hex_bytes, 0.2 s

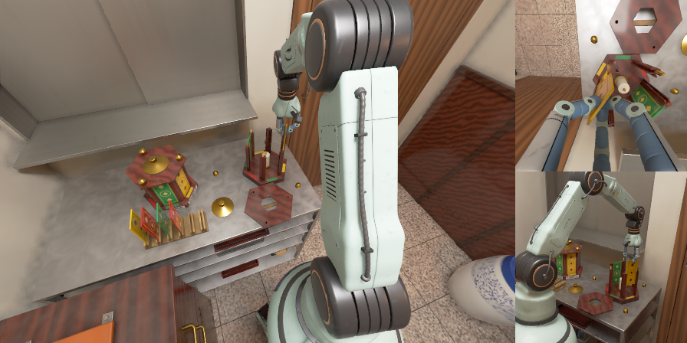R 105 511 604, 7 100 1, -98 7 18, 1, tips 0 -9 147, 5 5 146, -6 5 145. Base. Head -34 51. Camera 756, 0 78 62, 100 0 0

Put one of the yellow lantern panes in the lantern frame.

80681F9A3800800800FB7800800800800800800800800800800800800800800
